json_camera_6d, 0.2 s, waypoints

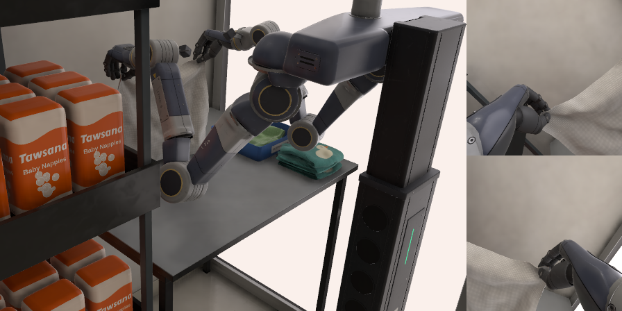R -102 -291 1596, -58 63 51, -54 -77 34, 0, tips 16 45 122, 21 56 125, 4 54 124, -13 50 122, -28 52 109. L -295 -212 1414, -39 56 73, 51 79 -34, 0, tips 17 -45 122, 22 -56 125, 4 -55 124, -13 -51 122, -27 -53 109. Base. Camera 1560, 6 -90 -44
{"right": {"position": [-0.102, -0.291, 1.596], "rotation": [-0.608, 0.081, -0.790, -0.541, -0.770, 0.338], "gripper": 0.000, "thumb": [0.016, 0.045, 0.122], "index": [0.021, 0.056, 0.125], "middle": [0.004, 0.054, 0.124], "ring": [-0.013, 0.050, 0.122], "little": [-0.028, 0.052, 0.109]}, "left": {"position": [-0.295, -0.212, 1.414], "rotation": [0.768, -0.241, 0.594, 0.510, 0.792, -0.337], "gripper": 0.000, "thumb": [0.017, -0.045, 0.122], "index": [0.022, -0.056, 0.125], "middle": [0.004, -0.055, 0.124], "ring": [-0.013, -0.051, 0.122], "little": [-0.027, -0.053, 0.109]}, "base": [0.000, 0.000, 0.000]}

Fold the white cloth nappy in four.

{"right": {"position": [-0.074, -0.250, 1.583], "rotation": [-0.602, 0.066, -0.796, -0.519, -0.790, 0.326], "gripper": 0.000, "thumb": [0.017, 0.059, 0.116], "index": [0.020, 0.043, 0.120], "middle": [0.004, 0.050, 0.123], "ring": [-0.013, 0.050, 0.122], "little": [-0.028, 0.054, 0.109]}, "left": {"position": [-0.266, -0.171, 1.401], "rotation": [0.767, -0.243, 0.593, 0.531, 0.760, -0.376], "gripper": 0.000, "thumb": [0.017, -0.056, 0.117], "index": [0.020, -0.045, 0.121], "middle": [0.004, -0.051, 0.123], "ring": [-0.013, -0.051, 0.122], "little": [-0.027, -0.054, 0.109]}, "base": [0.000, 0.000, 0.000]}
